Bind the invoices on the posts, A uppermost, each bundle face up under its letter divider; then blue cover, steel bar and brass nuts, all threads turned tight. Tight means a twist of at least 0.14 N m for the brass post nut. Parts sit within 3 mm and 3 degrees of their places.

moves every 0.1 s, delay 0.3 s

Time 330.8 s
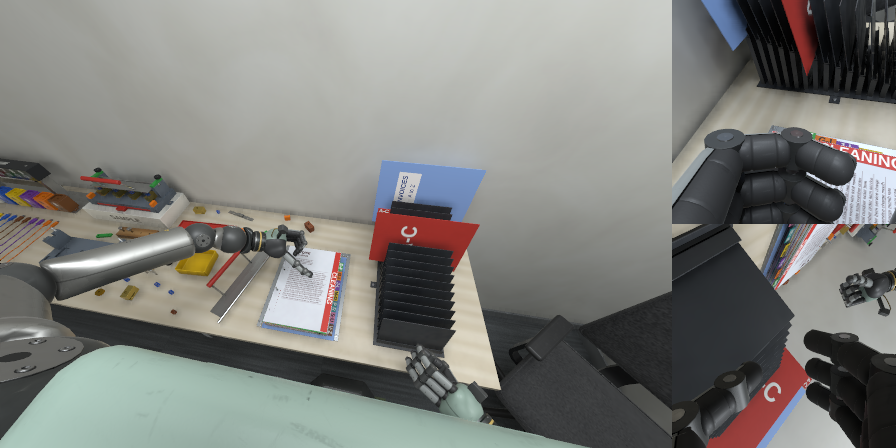C551 R555666276449519584428437470032t500474645i523524646m500524646r477524647e636591205 L479657355586545524514524404055t500594633i523522598m500522598r477522598e372592285 E510550

R552495504506488487500 L539504531502495496500e537520522
R552497508506488487500 L538504528502495497500
R552498510505488487500 L535506519502495497500
R550498512505488487500 L530507509503496496500
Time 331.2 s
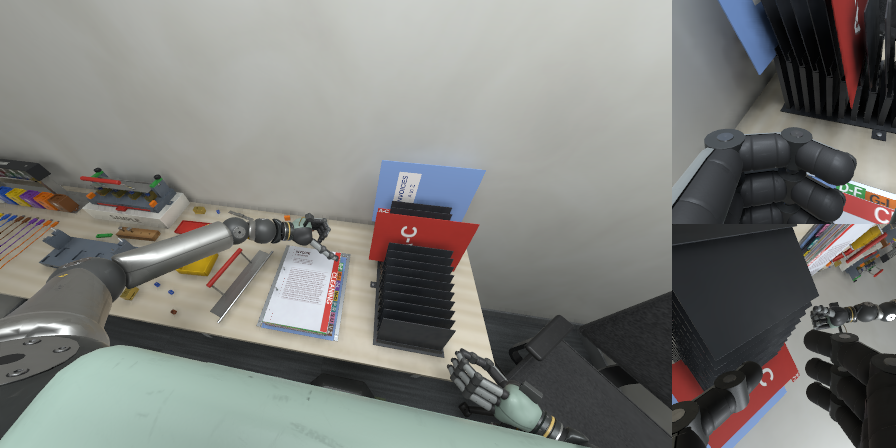C551 R579662273438524575425455452032t500474645i523524646m500524646r477524647e642570208 L497659371587539530521526406055t500594633i523522598m500522598r477522598e387604294 E510550

R545496518505488488500 L521507501502497497500
R536494524504490489500 L511504498501498499500
R525491535504492491500 L504502497
R515489544503494493500
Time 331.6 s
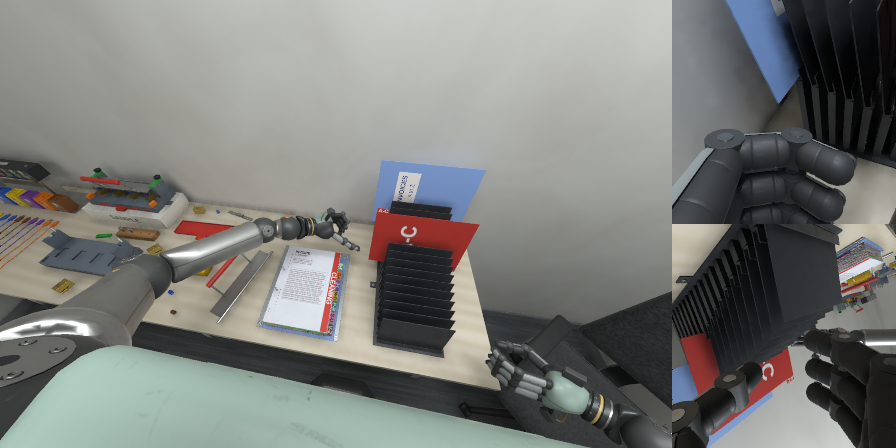C551 R602662277431532565428475435032t500474645i523524646m500524646r477524647e643561209 L513661380587533537529528408055t500594633i523522598m500522598r477522598e401611300 E510550

R509488549502495493500 L499500499500499499500
R508488550502495493500
R507488550502495494500 L499498499500500500500
R507487551502495494500
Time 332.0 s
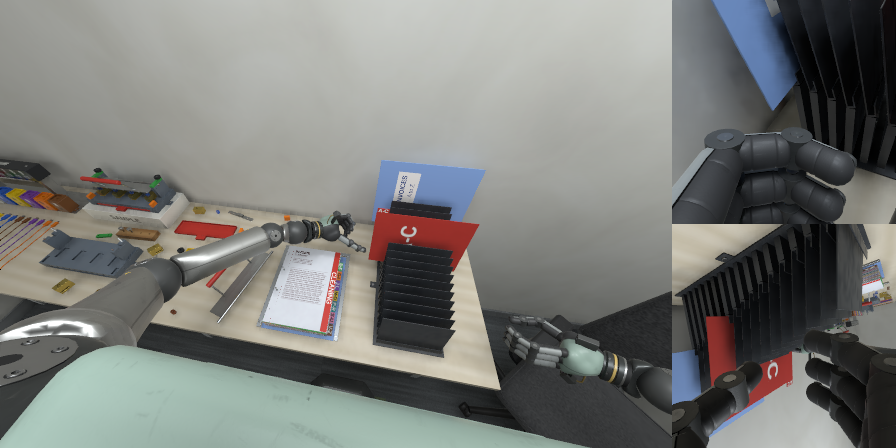C551 R614658293427538557435488425032t500474645i523524646m500524646r477524647e643561211 L517663380586532539531528409055t500594633i523522598m500522598r477522598e404614300 E510550

R504487551501496495500
R501486550500497496500
R498486548500498498500
R496487543e494512540
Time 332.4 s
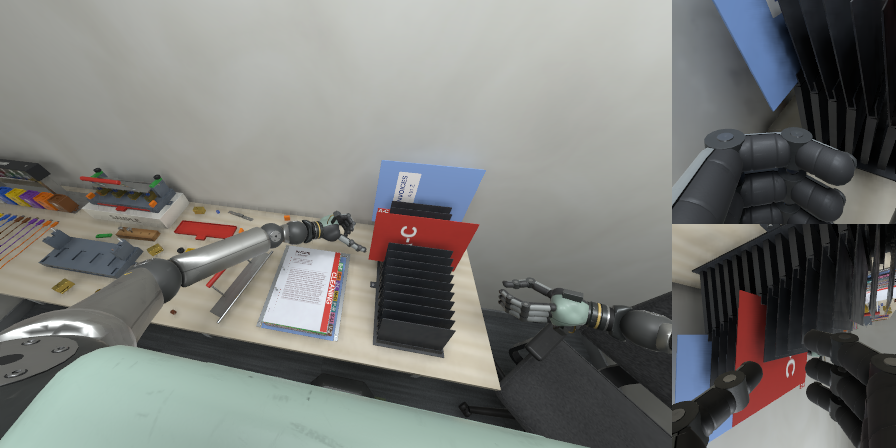C551 R618653315427542553440497420032t500474645i523524646m500524646r477524647e643571217 L517662380586532539531528409055t500594633i523522598m500522598r477522598e404614299 E510550

R495490533
R497493520500500499500
R498497508
hold
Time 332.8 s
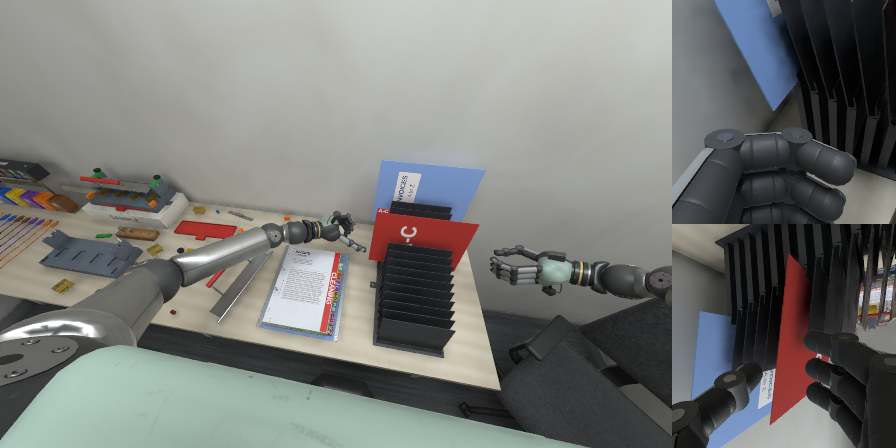C551 R618648336426544551443499418032t500474645i523524646m500524646r477524647e641580233 L517663380586532539531528409055t500594633i523522598m500522598r477522598e404614299 E510550

hold
hold
R498498499
hold
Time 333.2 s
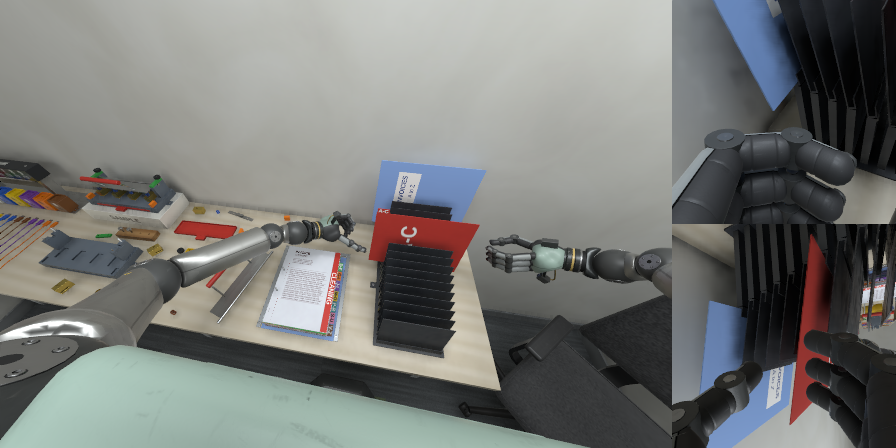C551 R618646342426545551443499418032t500474645i523524646m500524646r477524647e640581238 L517663380586532539531528409055t500594633i523522598m500522598r477522598e404614299 E510550

L498499500
L497499500
hold
hold
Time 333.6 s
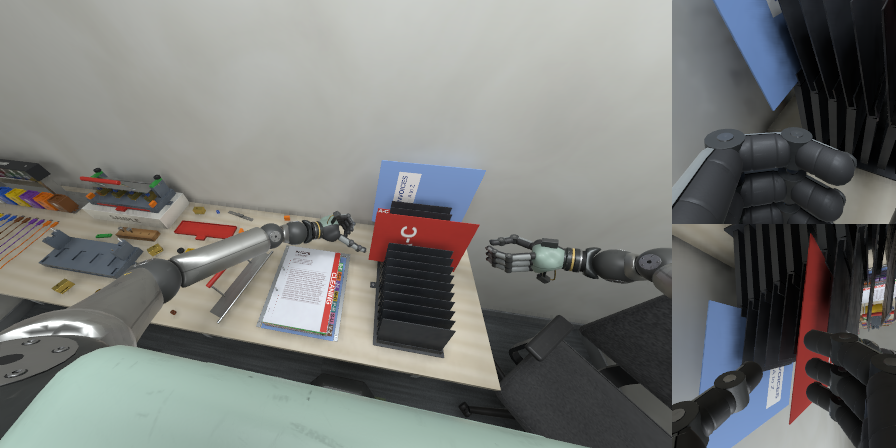C551 R618646342426545551443499418032t500474645i523524646m500524646r477524647e640580238 L517663380586532539531528409055t500594633i523522598m500522598r477522598e404614299 E510550

hold
Rt500483500i500490500m500490500r500489500
Ri500483494m500483494r500483494
Ri500483494m500483494r500483494
Ri500484493m500484493r500484493
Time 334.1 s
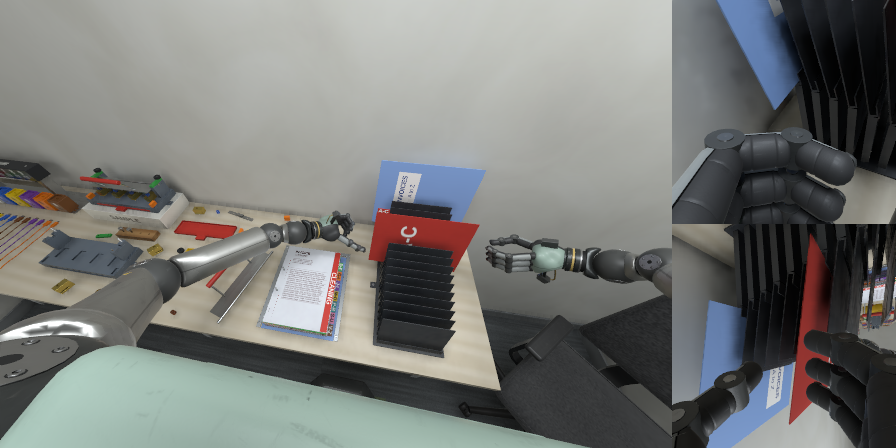C551 R618646342426545551443499418032t500474645i523524646m500524646r477524647e640580238 L516663380586532539531528409055t500594633i523522598m500522598r477522598e404614299 E510550

Ri500485492m500485492r500485492
Ri500485491m500485491r500485491
Ri500487491m500487491r500487491
Ri500491492m500491492r500491492
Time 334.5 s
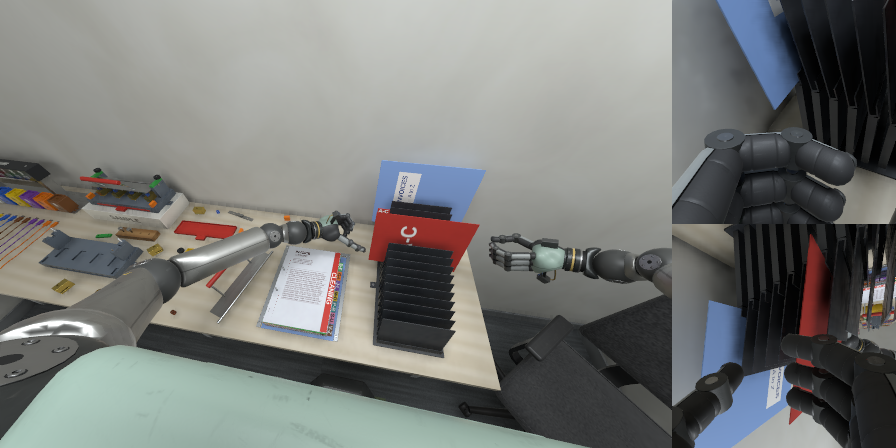C551 R618646342426545551443499418029t500459645i523506641m500506641r477506641e640580238 L516663380586532539531528409055t500594633i523522598m500522598r477522598e404614299 E510550

Ri500495493m500494493r500494493
Rm500497496r500497496
Ri500499498r500499498
hold
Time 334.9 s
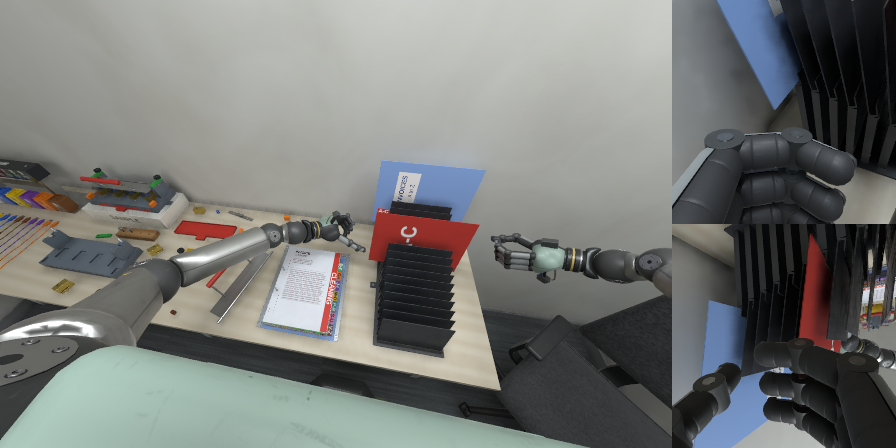C551 R618646342426545551443499418014t500458645i523489630m500490630r477489630e640580238 L516663380586532539531528409055t500594633i523522598m500522598r477522598e404614299 E510550

hold
hold
R498499499
R497499499
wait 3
R496499499 L500499498501499500500
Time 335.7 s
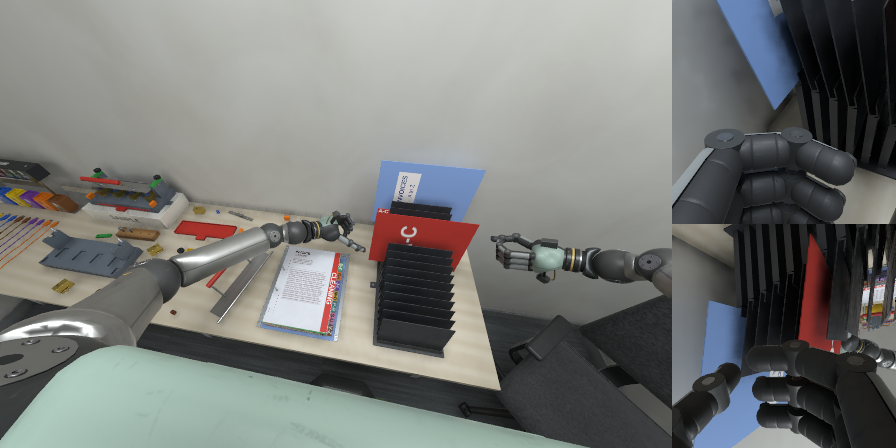C551 R617646342426545551443499418012t500458645i523487626m500487627r477487626e640581238 L516663380586532539531528409055t500594633i523522598m500522598r477522598e404614299 E510550

R492499500 L502498496502497500500
R488499501 L507497495503495500500
R484498501 L511497494503494501500
R483499501 L515497493502495501500
R483499502 L518497493502496500500
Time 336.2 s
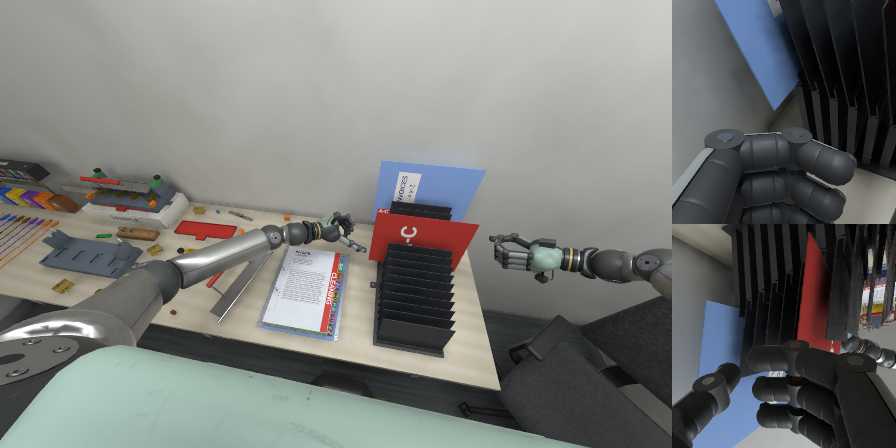C551 R616646342426545551443499418012t500458645i523487626m500487627r477487626e640581237 L517663379585532542533529410055t500594633i523522598m500522598r477522598e403614298 E510550

R484499502 L520498494502497500500e513506502
R486498501 L519498494501498500500
R490498501 L514498496501498500500
R493499500 L508499496
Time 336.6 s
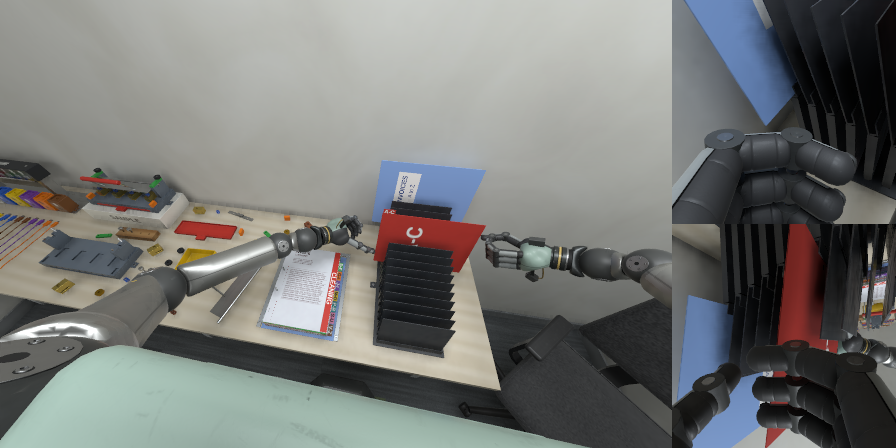C551 R609646344426545551443499418012t500458645i523487626m500487627r477487626e640582236 L523662377582531549539533414055t500594633i523522598m500522598r477522598e407618296 E510550

hold
hold
hold
hold
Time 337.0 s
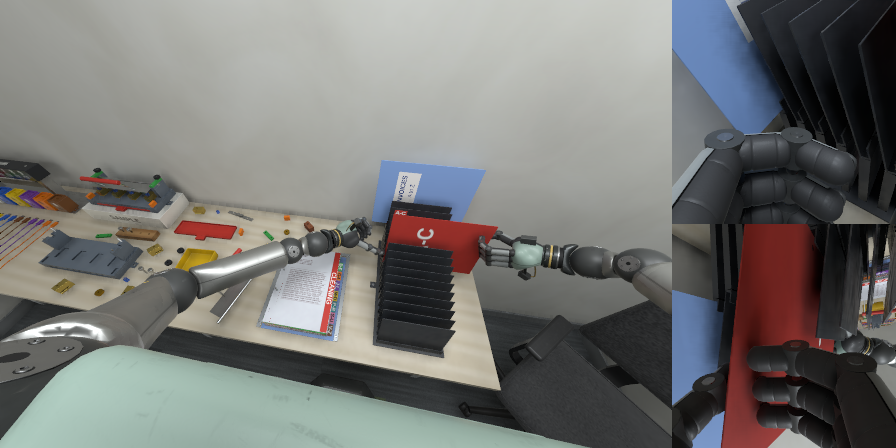C551 R605646345426545551443499418012t500458645i523487626m500487627r477487626e640582236 L530661376580530552541534416055t500594633i523522598m500522598r477522598e411620297 E510550

hold
Rt500519500
Rt500521500
Rt500526496
Rt500525494
Rt500526490
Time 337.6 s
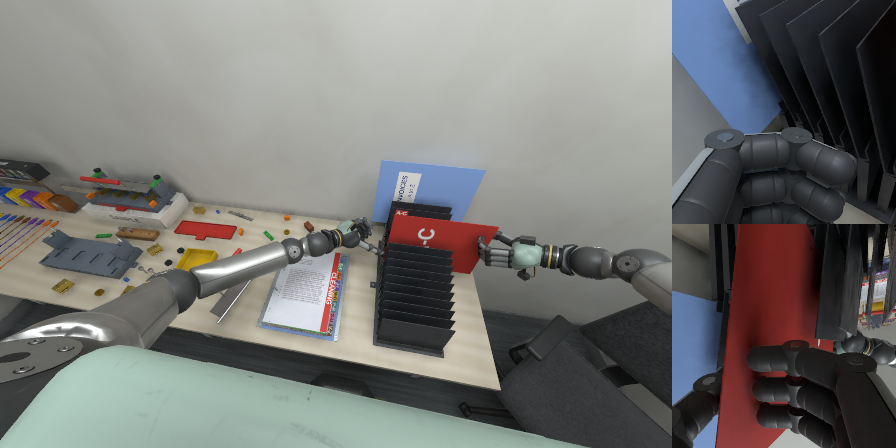C551 R605646344426545551443499418009t500461645i523487626m500487627r477487626e640582236 L530661375580530552541534416055t500594633i523522598m500522598r477522598e411620297 E510550

Rt500527489i500498500m500498499r500498499
Rt500528486i500496499m500495497r500496498
Rt500529485i500494499m500493496r500493497
Ri500492498m500491495r500491496
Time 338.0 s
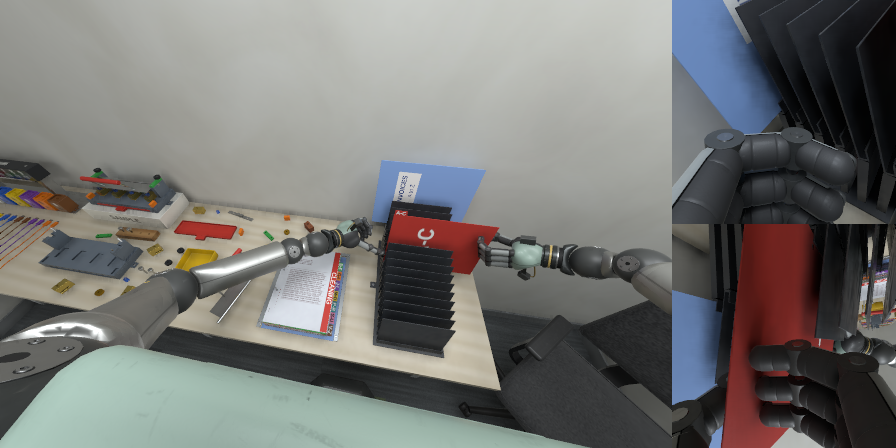C551 R605646345426545551443499418000t500478644i523489627m500489627r477489627e640582236 L530661376580530552541534416055t500594633i523522598m500522598r477522598e411620297 E510550

Rr500491497
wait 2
R499496500500500500500 L494499500
R499491501 L486499502
R499482502499499500500 L474500504
R499473503499498501500 L465499503
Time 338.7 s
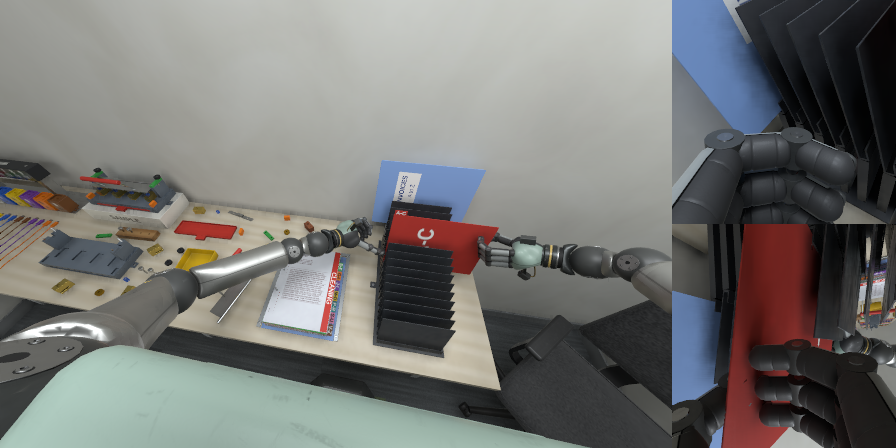C551 R605646344426545550444499417000t500478644i523488627m500488627r477488627e640582236 L530661376580530551541534416055t500594633i523522598m500522598r477522598e411620297 E510550

R500464506500498502500 L459498499500501501500
R500457508 L458497492499503501500e469483494
R501451509500500501500 L458496482498504502500
R501447510500500502500 L458494474497505503500
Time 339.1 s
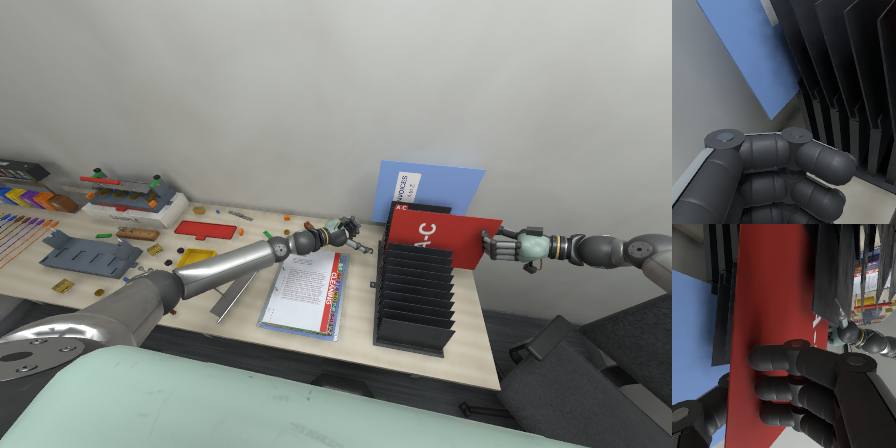C551 R605637345424545547446497416000t500477645i523488627m500488628r477488628e640580238 L518661377580531552541534416055t500594633i523522598m500522598r477522598e404618295 E510550

R501446510 L458494470496506504500
R500447510501501502500 L459493470497506504500
R499449510501501502500 L459494469497506504500
R495451508501501502500 L459494469496506503500
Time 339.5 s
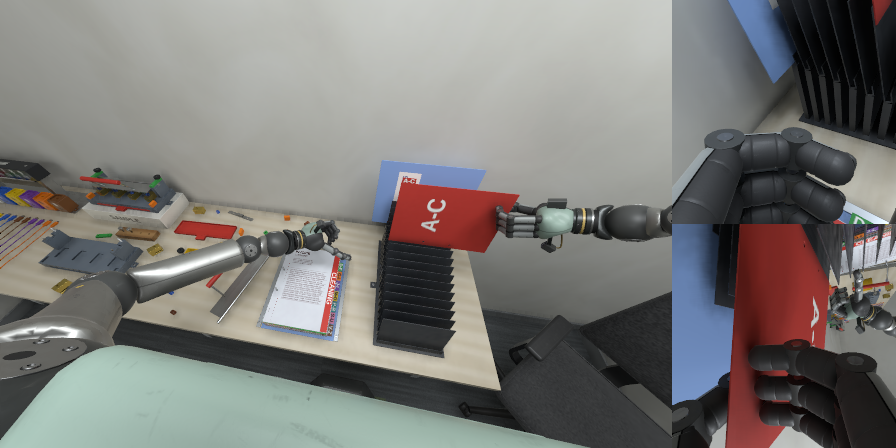C551 R606616350422543546447495415000t500477645i523488627m500488628r477488628e641574241 L500659368582536545534533412055t500594633i523522598m500522598r477522598e388609290 E510550

R484459504500502503500 L458494469496506503500
R472470498499502503500 L459494469497506504500
R460478493498503504500 L459494468497506504500
R451484490498504504500 L459493468497506503500
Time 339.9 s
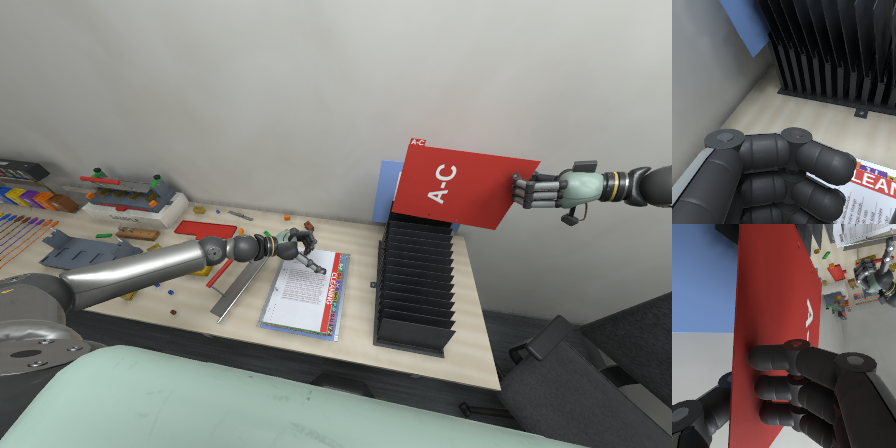C551 R605594354422541548446494416000t500477645i523488627m500488628r477488628e641568244 L482657355583543536524529408055t500594633i523522598m500522598r477522598e373596281 E510550

R448487489498505504500 L460494469496507503500
R449488489498505505500 L460495471496507504500
R449493490497505506500e500504494 L459499476496506504500
R451500490496506507500 L458503484496506504500
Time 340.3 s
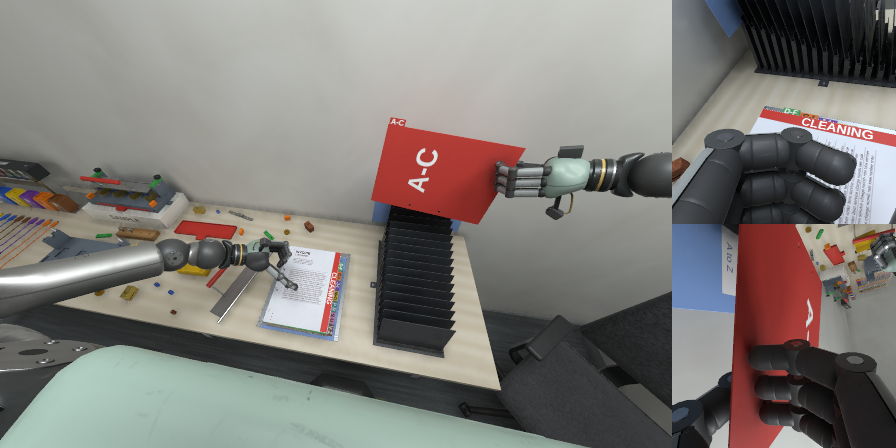C551 R587586352423539550442489419000t500477645i523488627m500488628r477488629e642570239 L464655341583550526514526405055t500594633i523522598m500522598r477522598e363580273 E510550

R454511490495509508500 L458510495496507505500
R455521490494511510500 L458516504496508505500
R455527490494512511500 L459519509496508505500
R456530490493512511500 L462519510496507504500
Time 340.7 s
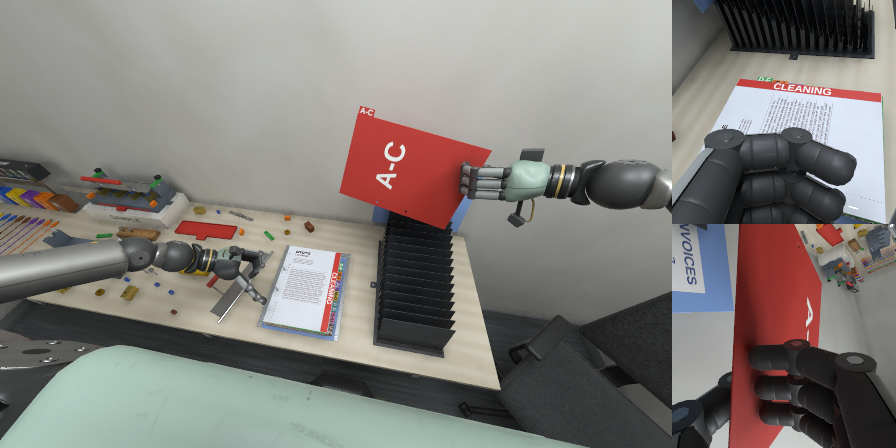C551 R565584348425535555436480426000t500477645i523488627m500488628r477488629e643572236 L446656332581556515504521402055t500594633i523522598m500522598r477522598e358567267 E510550

R456531489493512511500 L472514508497505503500
R457529490494512511500 L483508505499503503500
R457530489493513511500e483540512 L492503501
R458530489493513511500
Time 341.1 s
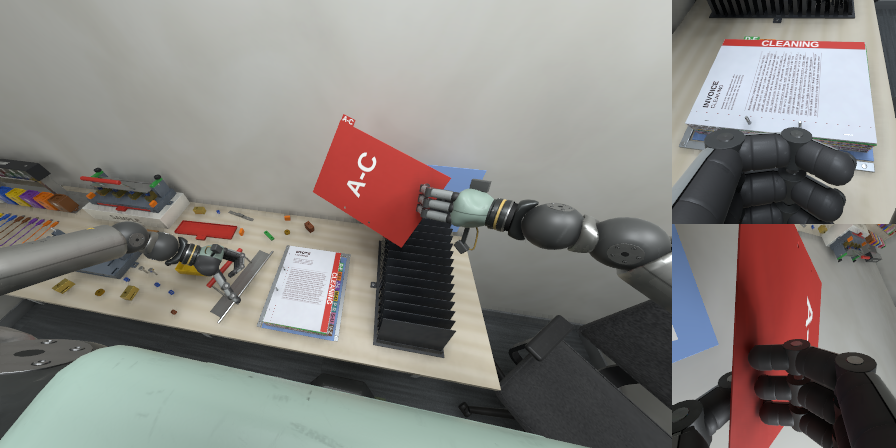C551 R545597345430530565429462442000t500477645i523488627m500488628r477488629e641580236 L428664336579562503492515401055t500594633i523522598m500522598r477522598e360571270 E510550

R457530490493512511500
R457530490493512511500 L501499499500500500500
R457530491493513511500
R456531490493513511500
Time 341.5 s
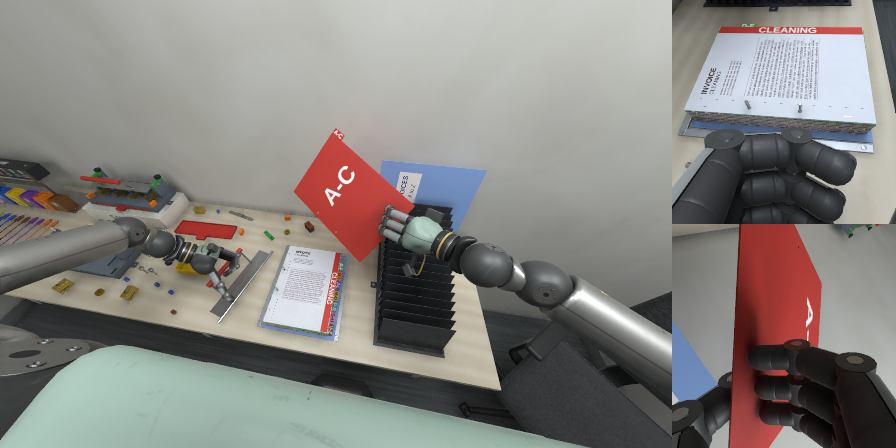C551 R526610341439527575427444460000t500477645i523488627m500488628r477488629e634597240 L425665337577563502490515402055t500594633i523522598m500522598r477522598e361573272 E510550

R457530490493513511500e435556486
R459530489494513510500e432547482 L501499499
R464531486494513510500
R471531482493513511500
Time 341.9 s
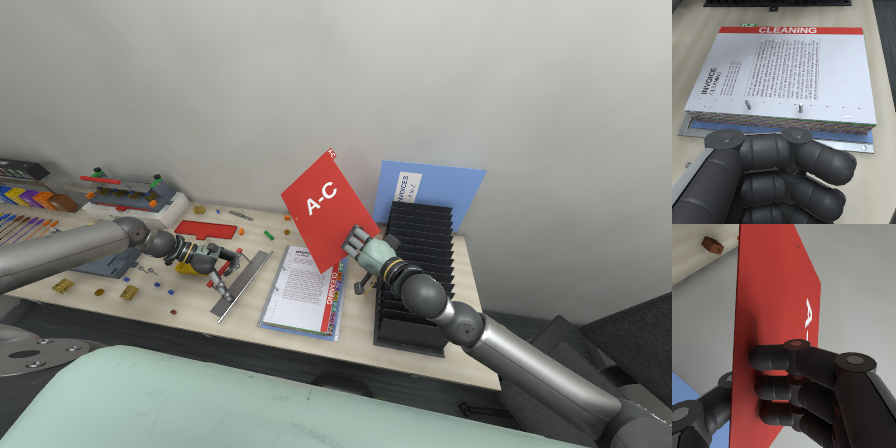C551 R507624337449526582432429481000t500477645i523488627m500488628r477488629e613623240 L425665337577563501490514402055t500594633i523522598m500522598r477522598e361573272 E510550

R480531478494513511500
R487532475494513510500
R491533473493512510500
R491533472493512511500
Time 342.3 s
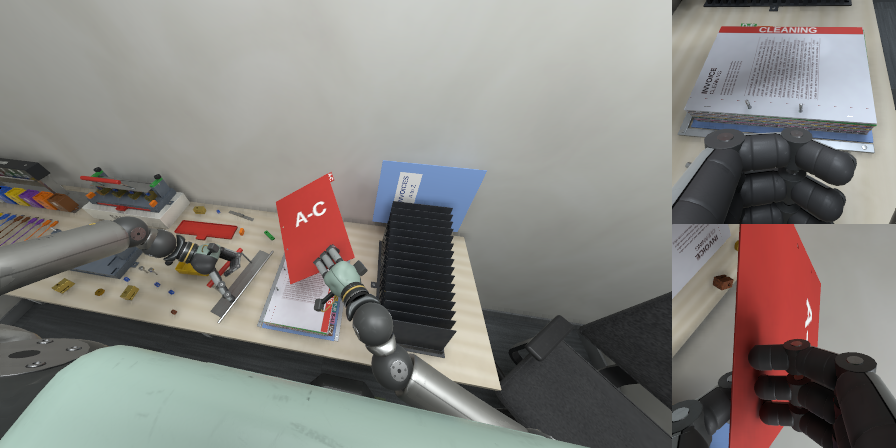C551 R493638331461528588443418502000t500477645i523488627m500488628r477488629e586640230 L426666337577563502490514402055t500594633i523522598m500522598r477522598e362574272 E510550

R491532472494513511500
R490533472494513510500
R491532473494512510500e475498478
R492530476494510509500
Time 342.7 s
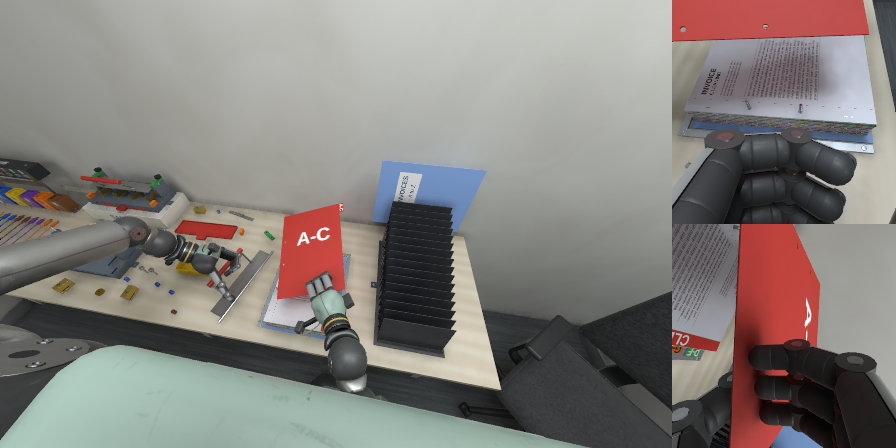C551 R488653320473533591459411520000t500477645i523488628m500488628r477488629e571644215 L426665337577563502490514402055t500594633i523522598m500522598r477522598e362574272 E510550

R495528481495507507500 L501499499
R497524488497505505500
R499516494
R500509497
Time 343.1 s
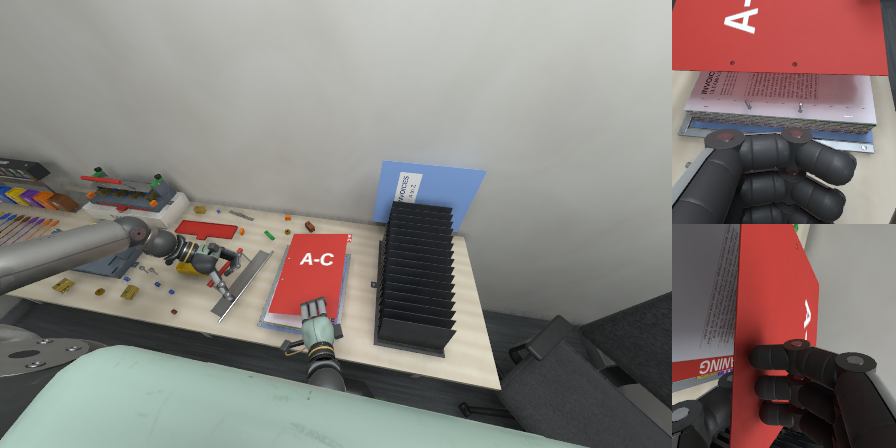C551 R484668309483538591477409534000t500477645i523488628m500488628r477488628e560643204 L426665337577563502490514402055t500594633i523522598m500522598r477522598e362574273 E510550

R501504499500500500500
hold
hold
hold
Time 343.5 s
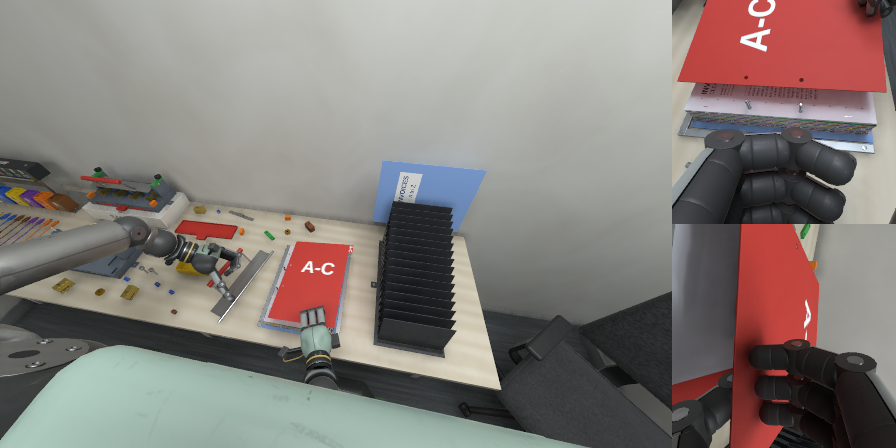C551 R484674307485540591481409537000t500477645i523488628m500488628r477488628e557642202 L426666337577563502490514402055t500594633i523522598m500522598r477522598e362574273 E510550

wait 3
R502499499 L502499498
R503499499
hold
L501499499
hold
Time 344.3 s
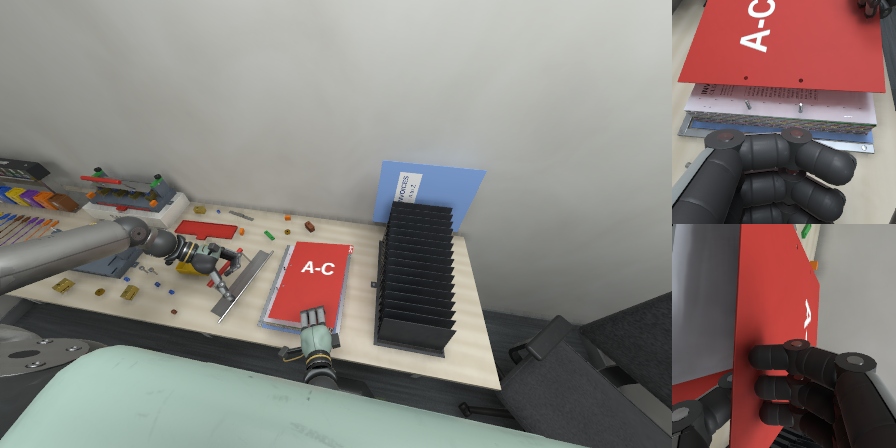C551 R484674307485540591481409537000t500477645i523488628m500488628r477488628e557642202 L426666337577563501490514402055t500594633i523522598m500522598r477522598e362574272 E510550

R500499499
R498500499
R494502500
R490504500501499500500
R486505501
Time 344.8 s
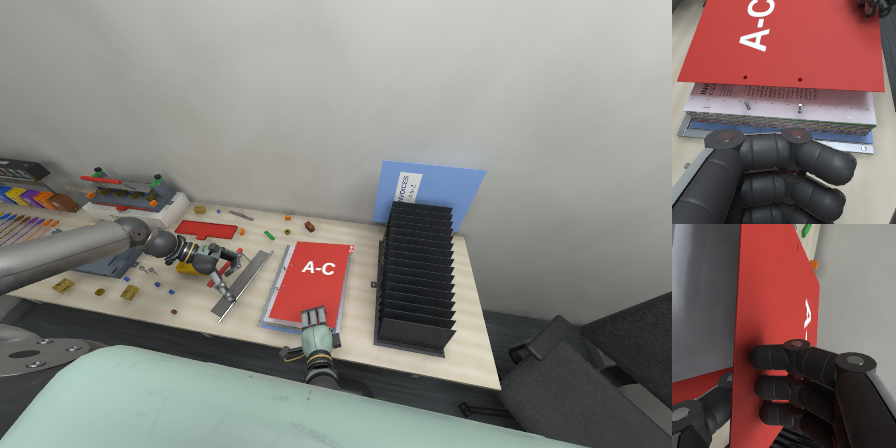C551 R484674307485540591481409537000t500477645i523488628m500488628r477488628e558642202 L426666337577563501490514402055t500594633i523522598m500522598r477522598e362574272 E510550

R488504501
R492503500500499500500
R496501499
hold
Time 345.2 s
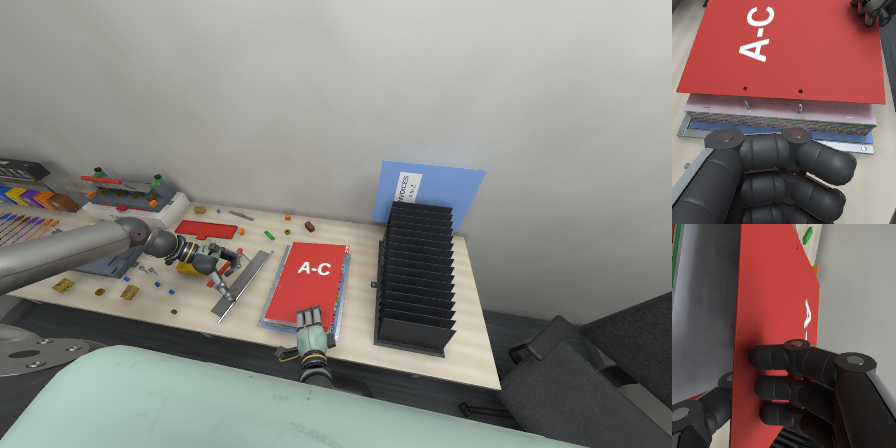C551 R480676308485539591480409536000t500477645i523488628m500488628r477488628e554642203 L426666337577563502490514402055t500594633i523522598m500522598r477522598e362574272 E510550

R501499499
hold
hold
hold
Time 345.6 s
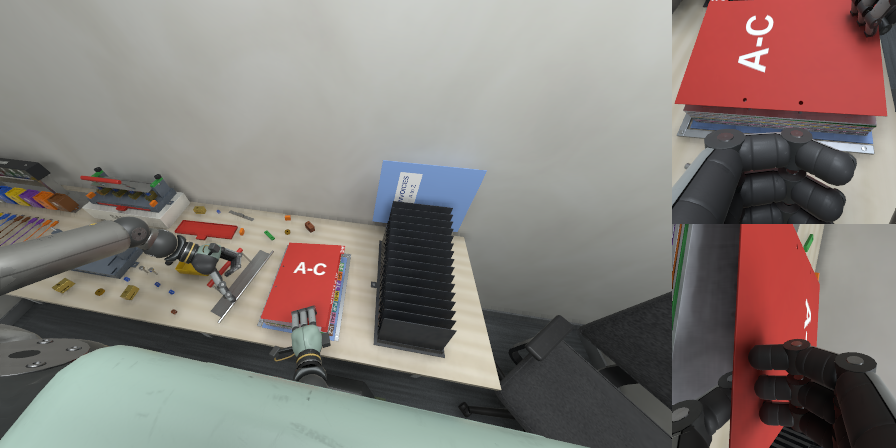C551 R477677308484540590480409536000t500477645i523488628m500488628r477488628e552642204 L426666337577563501490514402055t500594633i523522598m500522598r477522598e362574272 E510550

R501500499
R501502499
R502504499
R501506499
R501508499
R501506499
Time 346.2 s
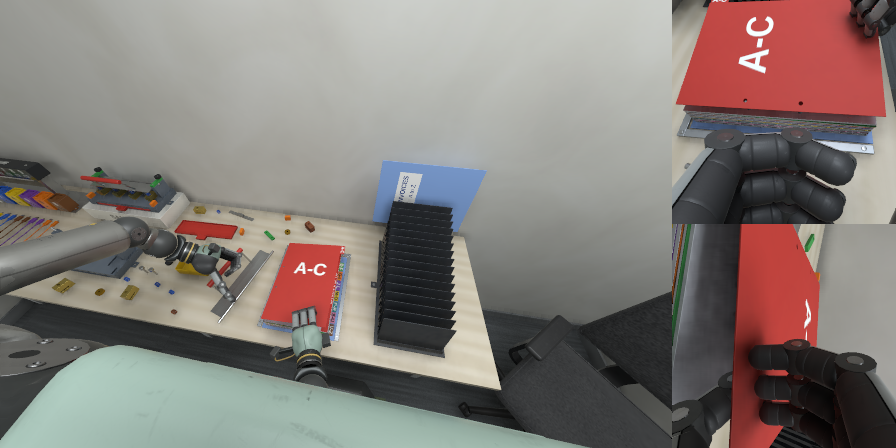C551 R477678308484540590480409536000t500477645i523488628m500488628r477488628e552642204 L426666337577563502490514402055t500594633i523522598m500522598r477522598e362574272 E510550

R501504499
R501502499
hold
hold
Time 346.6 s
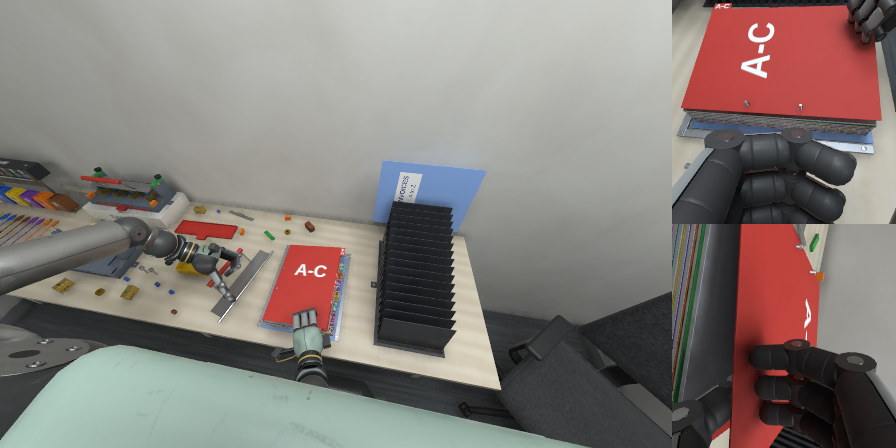C551 R477681308484540590480409536000t500477645i523488628m500488628r477488628e552642204 L426666337577563501490514402055t500594633i523522598m500522598r477522598e362574272 E510550

R501501499
R501502499
R500503499
R500503499
R501501499
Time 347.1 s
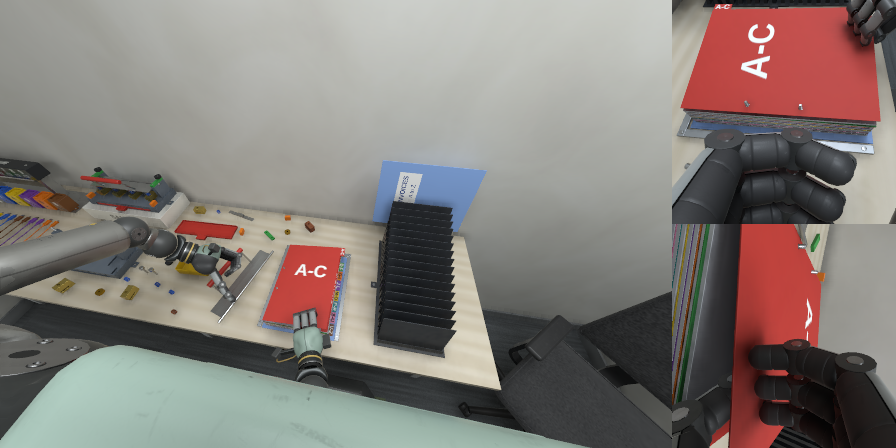C551 R477682308484540590480409536000t500477645i523488628m500488628r477488628e552642204 L426666337577563501490514402055t500594633i523522598m500522598r477522598e362574272 E510550

hold
hold
Rt500516494i500499499m500499499r500499499
Rt500499500i500499500m500499500r500499500
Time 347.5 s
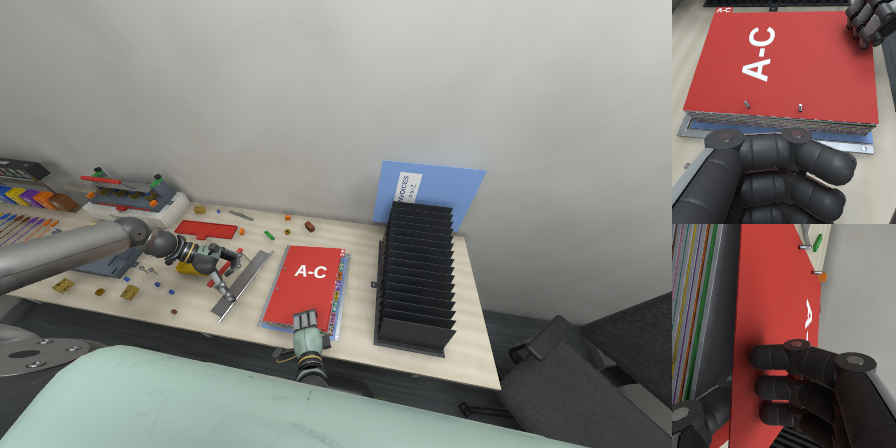C551 R477683309484540590480409536000t500477645i523488628m500488628r477488628e552643205 L426666337577563501490514402055t500594633i523522598m500522598r477522598e362574272 E510550

Ri500500501m500501500r500501500
Ri500501501
R500500495t500500499m500502500
R499499490t500499500i500503502m500503502r500503502
R498498483t500495499i500515508m500513508r500514508
R498498477t500495500i500523513m500522513r500522513e502498491
R503497474501498499500t500495500i500525513m500523512r500523512
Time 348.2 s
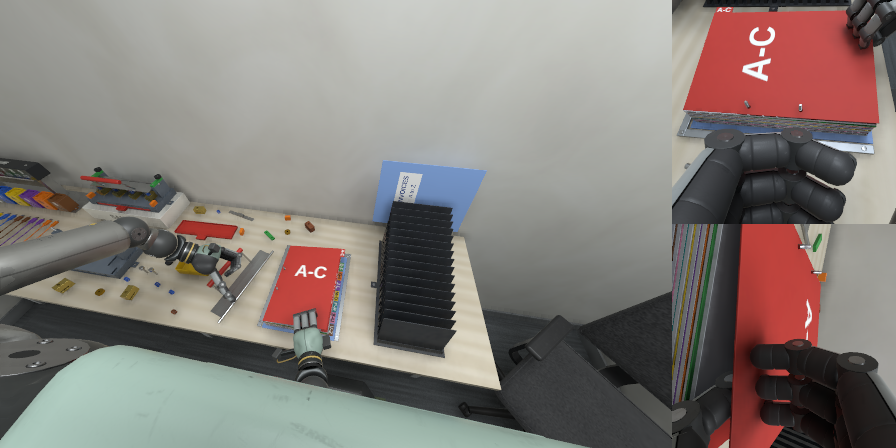C551 R477683308484539590480409536000t500475645i523489629m500489628r477489628e552642204 L426666337577563501490514402055t500594633i523522598m500522598r477522598e362574272 E510550

R513494475502497497500i500519509m500520509r500520509
R527492478504494494500t500498500i500513505m500514506r500514506
R539490480506491491500t500501500i500508503m500509504r500509504
R546489481506489490500t500503500i500505502m500505502r500505502
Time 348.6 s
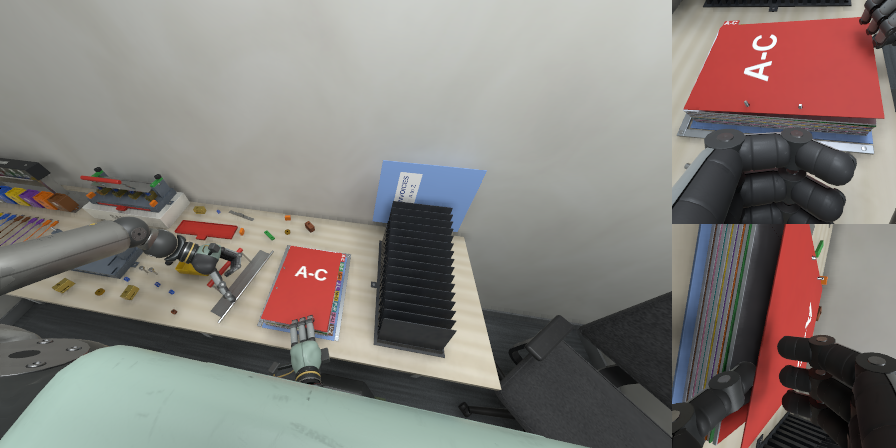C551 R477683299483539590479409535020t500470645i523509641m500508640r477508640e555641200 L426666337577563501490514402055t500594633i523522598m500522598r477522598e362574272 E510550

R550488482506488489500t500504500m500503501r500503501
R550488484507488489500t500504500
R550489485508488489500t500504500i500501500e566473506
R551490487507488489500
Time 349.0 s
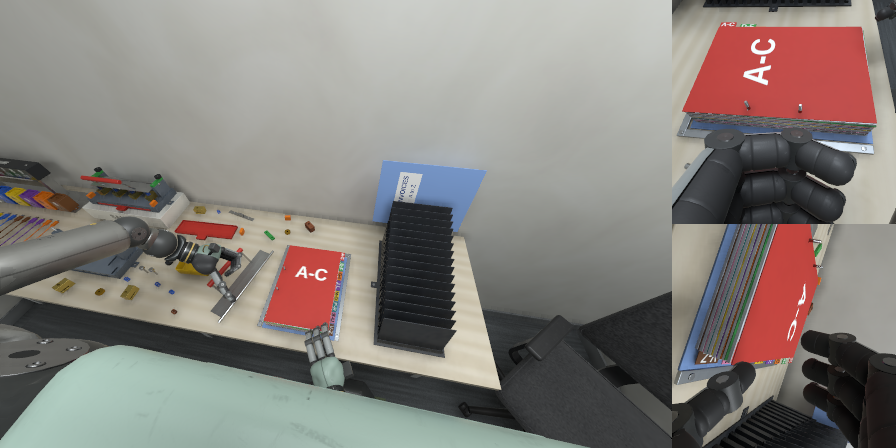C551 R492679290476535590464410526035t500469645i523522646m500522646r477522646e576638195 L426666337577563501490514402055t500594633i523522598m500522598r477522598e362574273 E510550

R552490489507489489500
R552490489507489490500
R552490490507488490500
R553491491507488489500
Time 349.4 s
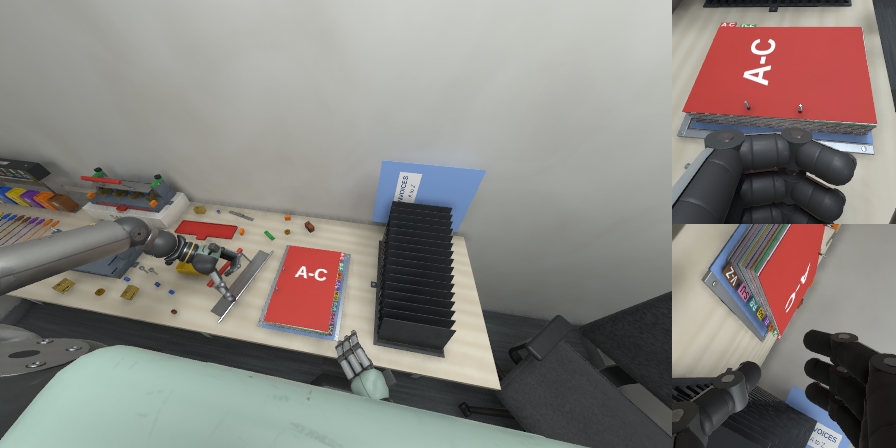C551 R513674284465532588445417508032t500474645i523523646m500523646r477523647e605626197 L426666337577563502490514402055t500594633i523522598m500522598r477522598e361574273 E510550

R553491490507489489500
R552491490507489490500
R553490491507488489500
R552490491507488489500
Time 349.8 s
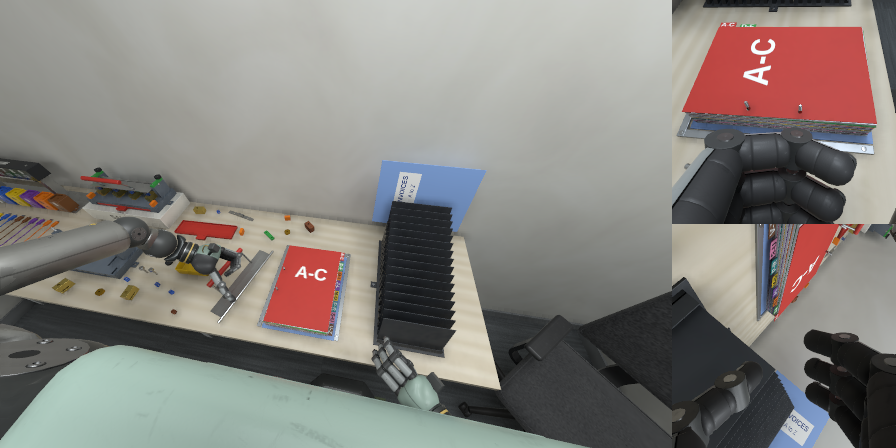C551 R536669279455530584433427489031t500475645i523524646m500523646r477523647e628605201 L426666337577563501490514402055t500594633i523522598m500522598r477522598e361574273 E510550

R551491491507489490500
R551492492507489489500
R551492495507488489500
R553494501507488489500
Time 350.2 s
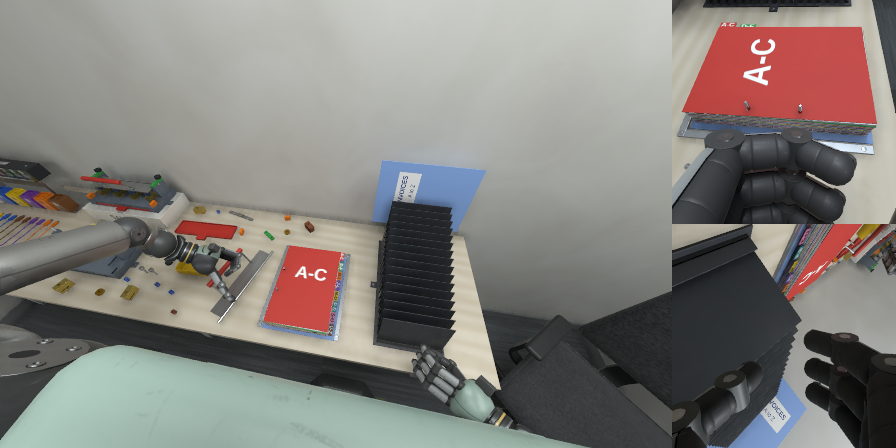C551 R559665275445530578425441470031t500475645i523524646m500523646r477523647e640581205 L426666337577563501490514402055t500594633i523522598m500522598r477522598e361574273 E510550

R552497506507488489500
R551498509507488489500
R551498511507488489500
R548497515507489489500
